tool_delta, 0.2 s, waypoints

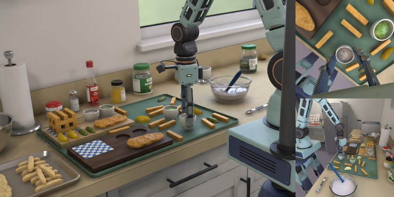R 105 487 1250, 0 100 0, -10 0 100, 56. Base. Camera 541, -2 32 95, 100 6 0

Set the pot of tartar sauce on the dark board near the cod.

R529494483500500500498
